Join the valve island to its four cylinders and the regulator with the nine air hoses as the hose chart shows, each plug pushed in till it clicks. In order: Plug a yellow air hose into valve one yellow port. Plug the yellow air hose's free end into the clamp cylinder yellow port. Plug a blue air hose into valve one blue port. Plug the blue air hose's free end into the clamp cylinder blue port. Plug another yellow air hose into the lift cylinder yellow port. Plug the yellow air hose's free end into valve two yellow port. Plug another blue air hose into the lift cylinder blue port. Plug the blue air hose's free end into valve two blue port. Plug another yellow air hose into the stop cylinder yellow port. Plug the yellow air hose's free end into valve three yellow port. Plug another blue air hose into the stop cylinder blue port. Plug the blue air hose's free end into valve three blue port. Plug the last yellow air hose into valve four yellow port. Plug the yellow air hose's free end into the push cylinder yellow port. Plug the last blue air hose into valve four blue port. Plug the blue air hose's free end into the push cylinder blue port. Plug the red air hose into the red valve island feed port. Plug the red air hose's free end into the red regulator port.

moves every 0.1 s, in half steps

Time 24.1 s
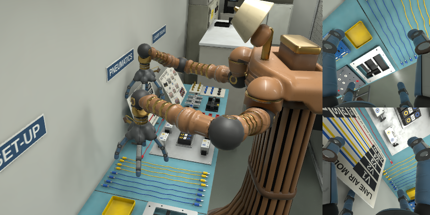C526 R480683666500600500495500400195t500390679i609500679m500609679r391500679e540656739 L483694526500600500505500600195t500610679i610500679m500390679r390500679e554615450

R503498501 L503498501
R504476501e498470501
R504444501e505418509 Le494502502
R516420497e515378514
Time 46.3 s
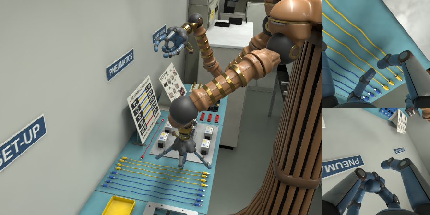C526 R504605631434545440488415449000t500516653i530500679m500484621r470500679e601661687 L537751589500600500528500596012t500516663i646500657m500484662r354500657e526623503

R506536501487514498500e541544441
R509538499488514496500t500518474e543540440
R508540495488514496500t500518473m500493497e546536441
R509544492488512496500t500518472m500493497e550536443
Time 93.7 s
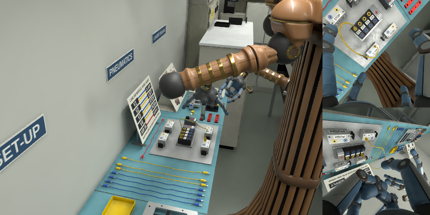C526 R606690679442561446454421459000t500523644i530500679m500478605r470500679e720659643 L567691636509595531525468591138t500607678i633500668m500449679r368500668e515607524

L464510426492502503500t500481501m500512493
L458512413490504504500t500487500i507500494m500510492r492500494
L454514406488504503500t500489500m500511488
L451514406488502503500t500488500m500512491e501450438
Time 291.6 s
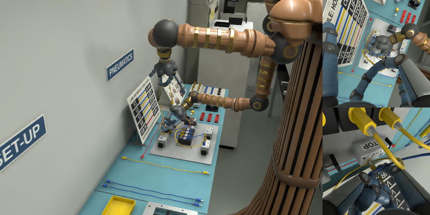C526 R512739669432559457451419468000t500529636i514500680m500476591r487499679e650681649 L514660662511592537561464571000t500507664i628500672m500493663r384500677e509560537

R503500498499500503500
R504500500 L503500498
R503502501501500502500 L503502498
R500504500 L503504498
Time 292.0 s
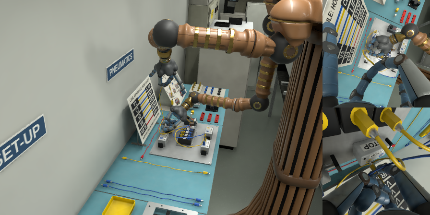C526 R512739669431558457452419468000t500529636i514500680m500476590r487499679e650681648 L514661662511592537561464571000t500507664i628500672m500493663r384500677e509560537

R501506497 L502506499
R502506499 L502508499
R502508499 L502508496
R503510501 L502510496
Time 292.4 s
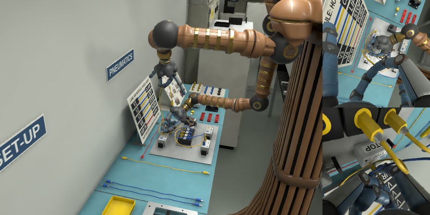C526 R512741669431558457452419468000t500529636i514501680m500476591r487499679e650681649 L514662662511592537561464571000t500507664i628500672m500493663r384500677e509561538

R503512498 L503510498
R503514498 L503508498
R503516498 L502504499
R504518500
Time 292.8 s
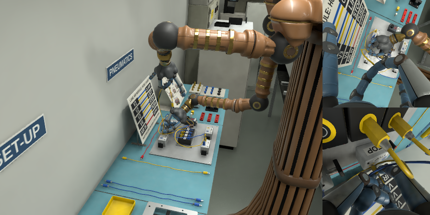C526 R512743670431558457452418468000t500529636i514504679m500476591r487502679e649681649 L514664662510592537561464571000t500507664i628500672m500493663r384500677e508562538

R503516498
R503516498
hold
hold
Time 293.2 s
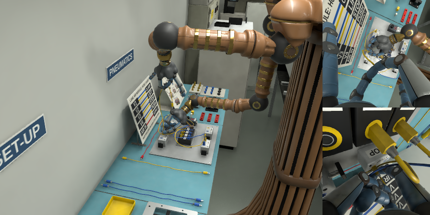C526 R512745670431558457452418468000t500529636i514506679m500476590r487504679e649681649 L514664662510592537561464571000t500507664i628500672m500493663r384500677e508563538

hold
hold
hold
L501498497
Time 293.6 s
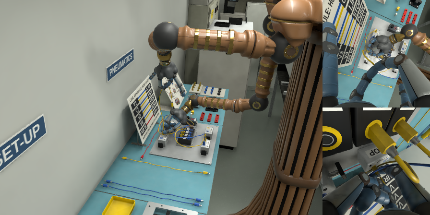C526 R512745670431558457452418468000t500529636i514506679m500476591r487504679e649681649 L514664662511592537561464571000t500507664i628500672m500493663r384500677e508563538

L500498496
hold
hold
hold
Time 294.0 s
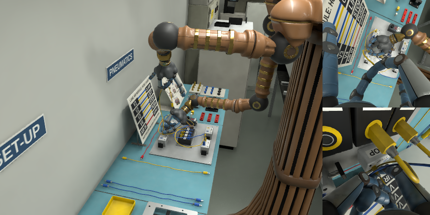C526 R512745670431558457452418468000t500529636i514506679m500476590r487504679e649681649 L514664661510592537561464571000t500507664i628500672m500493663r384500677e508563538

hold
hold
Ri508500501r492500501
hold
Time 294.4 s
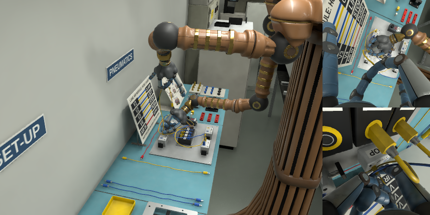C526 R512745670431558457452418468000t500529636i515506679m500476591r486504679e649681649 L514664661511592537561464571000t500507664i628500672m500493663r384500677e508563538

Ri508500500r492500500
Ri508499500r492499500
Ri508497500r492498500
Ri508496500r491497500
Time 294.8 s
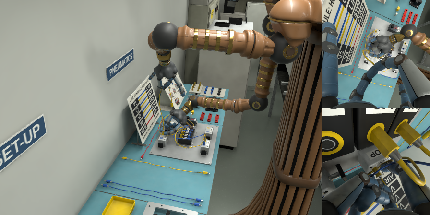C526 R512746670431558457452419468000t500529636i524505679m500476590r477503679e649681649 L513664662511592537561464571000t500507664i628500672m500493663r384500677e508562537

Ri506496500
Ri503497500r496498500
hold
hold
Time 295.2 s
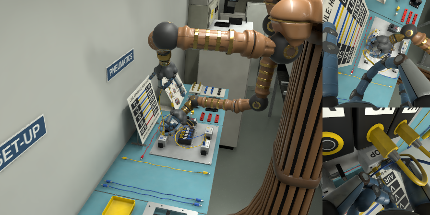C526 R512746670431558457452419468000t500529636i529501679m500476590r471500679e649681649 L514664661511592537561464571000t500507664i628500672m500493663r384500677e508562537

hold
hold
hold
hold
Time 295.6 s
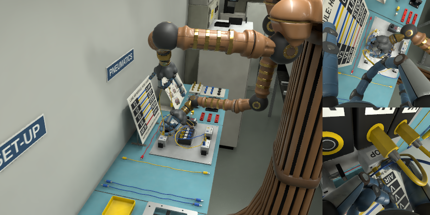C526 R512746670431558457452419468000t500529636i529501679m500476590r471500679e649681649 L514664661511592537561464571000t500507664i628500672m500493663r384500677e508562537

hold
hold
hold
hold
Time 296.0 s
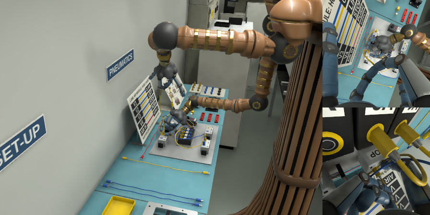C526 R512746670431558457452419468000t500529636i529501679m500476590r471500679e649681649 L514664661511592537561464571000t500507664i628500672m500493663r384500677e508562538

R514484508
R526466515
R526446515
R519432512
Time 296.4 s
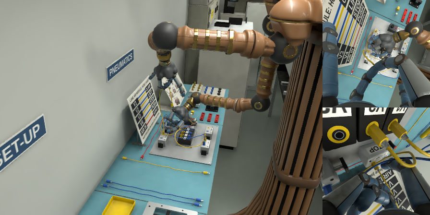C526 R516739672431558457452419468000t500529636i529500679m500476590r470500679e652681647 L514664662511592537561464571000t500507664i628500672m500493663r384500677e508562537

R514422508
R510416505
R508414505 L501500497
R509414504 L501502497
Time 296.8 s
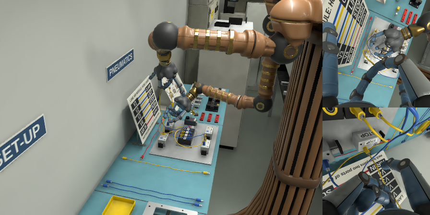C526 R518722674431558457451419467000t500529636i529500679m500476590r470500679e654681646 L514664661511592537561464571000t500507664i628500672m500493663r384500677e508562537

R509414504 L502504499
R509414504 L503506498
R513414502 L503506498
R520416495 L503506498
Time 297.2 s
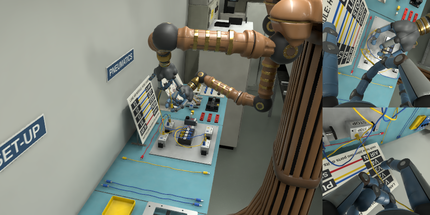C526 R521704675431558457451419467000t500529636i529500679m500476591r470500679e654681646 L514666661511592537561464571000t500507664i628500672m500493663r384500677e508563538

R532424480499496498500 L502508499
R544436468501496497500 L502508499
R548448463501496497500e513500483 L503506498
R546456464501494497500 L502506496
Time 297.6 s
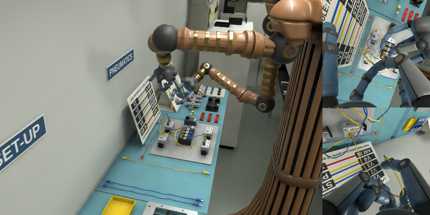C526 R529689670433560457450420466000t500529636i529500679m500476590r470500679e658681643 L514668662511592537561464571000t500507664i628500672m500493663r384500677e508565538

R538466470500494496500 L502504496
R527474476 L502502499
R516486488
L502500499
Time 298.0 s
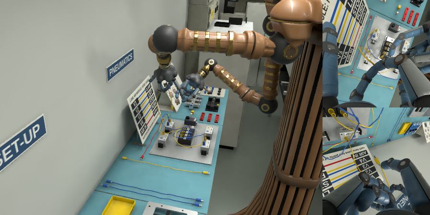C526 R535684665435562455449421465000t500529636i529500679m500476591r470500679e660681641 L514669661511592537561464571000t500507664i628500672m500493663r384500677e508565538

hold
hold
hold
hold
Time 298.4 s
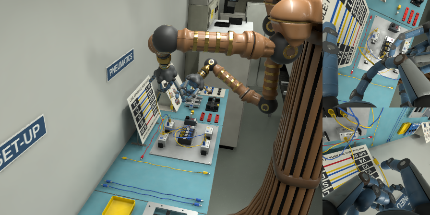C526 R535684665435561455450421465000t500529636i529500679m500476590r470500679e660681641 L514669661511592537561464571000t500507664i628500672m500493663r384500677e508565538

hold
L503498498
hold
hold
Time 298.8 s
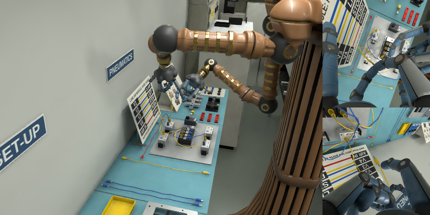C526 R535684665435561455450421465000t500529636i529500679m500476590r470500679e660681641 L514669661511592537561464571000t500507664i628500672m500493663r384500677e508565538

hold
hold
R489508490500500496500
R475516483501500490500
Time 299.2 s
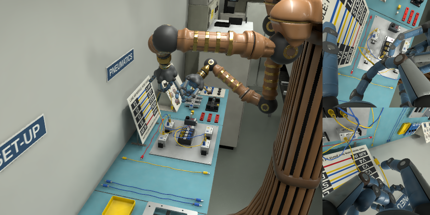C526 R534685664436562455449422465000t500529636i529500679m500476590r470500679e659681642 L514669661510592537561464571000t500507664i628500672m500493663r384500677e508565538

R467520478500500488500
R466522479500500488500
R468520480501500490500
R473514479500500493500
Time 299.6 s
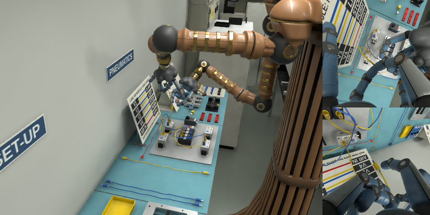C526 R527690660442567454442426465000t500529636i529500679m500476590r470500679e653682646 L513669661511592537561464571000t500507664i628500672m500493663r384500677e508565538

R478512480
R482510483
R490504487
hold
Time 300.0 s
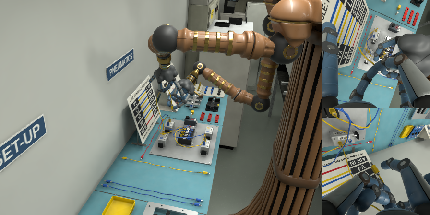C526 R522692657443568454441427465000t500529636i529500679m500476590r470500679e651682647 L514669661510592537561464571000t500507664i628500672m500493663r384500677e508565538

hold
hold
L503498498
hold
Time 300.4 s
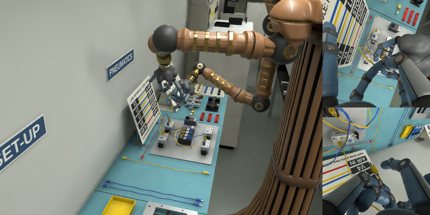C526 R522692657443568454441427465000t500529636i529500679m500476590r470500679e651682647 L514669661511592537561464571000t500507664i628500672m500493663r384500677e508565538

hold
hold
hold
hold
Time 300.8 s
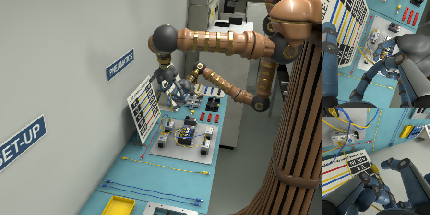C526 R522692657443568454441427465000t500529636i529500679m500476591r470500679e651682647 L514669661511592537561464571000t500507664i628500672m500493663r384500677e508565538

hold
hold
hold
Ri492500500r508500500
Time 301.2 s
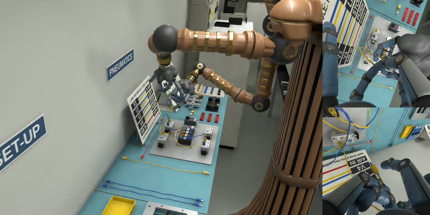C526 R522692657443568454441427465000t500529636i529500679m500476590r470500679e651682647 L514669661511592537561464571000t500507664i628500672m500493663r384500677e508565538

hold
Ri492500500r508500500
Ri492500500r508500500
Ri492500499r508500499
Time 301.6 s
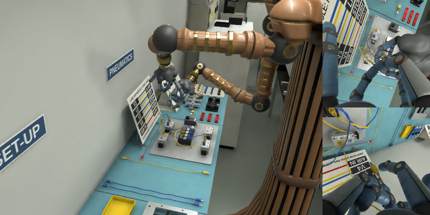C526 R522692657443568454441427465000t500529636i520500679m500476591r479500679e651682647 L514669661511592537561464571000t500507664i628500672m500493663r384500677e508565538

Ri490500497r510500498
Ri488500496r511500496
Ri489500496r511500496
Ri489500496r512500495
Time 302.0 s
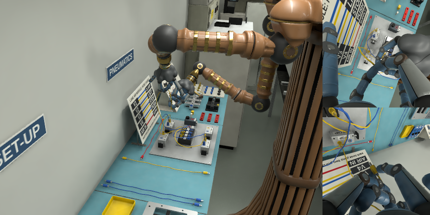C526 R522692657443568454441427465000t500529636i514500679m500476590r485500679e651682647 L514669661511592537561464571000t500507664i628500672m500493663r384500677e508565538

Ri487500494r513500494
hold
hold
Ri482500490r518500490
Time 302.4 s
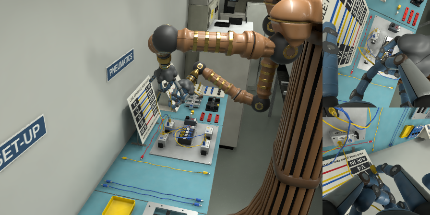C526 R522692657443568454441427465000t500529636i513500680m500476590r485500680e651682647 L514669661511592537561464571000t500507664i628500672m500493663r384500677e508565538

hold
hold
hold
hold
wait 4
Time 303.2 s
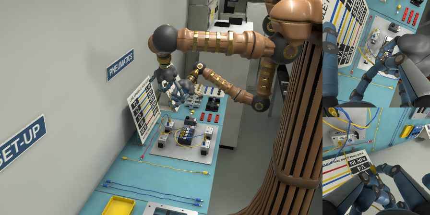C526 R522692657443568454441427465000t500529636i512500680m500476590r485500680e651682647 L514669661511592537561464571000t500507664i628500672m500493663r384500677e508565538

R519500516501496502500 L517500513499496498500
R539500537500494504500 L532504529500490496500
R553500552500492507500 L546506544500486496500e505496553
R563502560501490509500 L553506552499484494500e507496561
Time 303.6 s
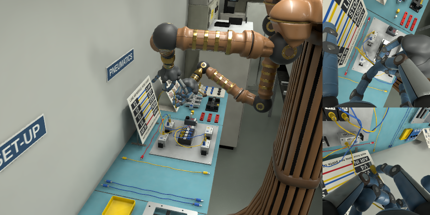C526 R531693665442566452446425462000t500529636i512500680m500476590r485500680e654682646 L521670668511592538554463576000t500507664i628500672m500493663r384500677e509564545

R571506569501488509500 L559510557497482492500e509510563
R572516571500486507500 L561522556497480492500e511522566
R555546555500490507500 L548552543500484496500e511534559
R536580534500494504500e503504501 L530584526501490497500e511554548
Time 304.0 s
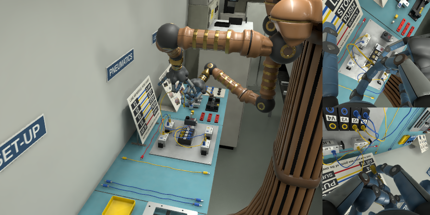C526 R544700678442562448454422458000t500529636i512500680m500476590r485500680e657681644 L532679680510592537542462582000t500507664i628500672m500493663r384500677e511568559

R516598514501496502500e506502494 L512598509
R503602501 L502604496502498499500
R500600493 L499602491
R500592493 L500592493
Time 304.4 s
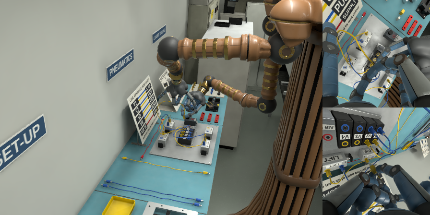C526 R545722679443562446455422457000t500529636i512500680m500476591r485500680e659681643 L532701680511592538540461583000t500507664i628500672m500493663r384500677e514582564

R500578496 L500578493
R501564497 L501566494
R501550497 L501552494
R501538497 L501538494
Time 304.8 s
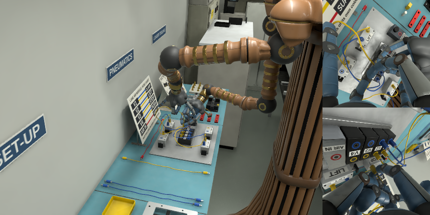C526 R545736679443562447455422457000t500529636i512500680m500476590r485500680e659681643 L532715680511592538541461583000t500507664i628500672m500493663r384500677e516593566

R501520497 L500520496
hold
R502498496500500500500
hold
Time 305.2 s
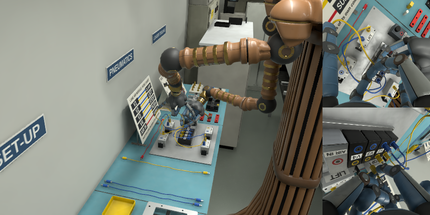C526 R545738679443562447455422457000t500529636i512500680m500476591r485500680e659681643 L532717680511592538541461583000t500507664i628500672m500493663r384500677e517595566

hold
R506502499499500503500 L503502498
R511506498500500504500 L503506498
R509506499499500503500 L502506496
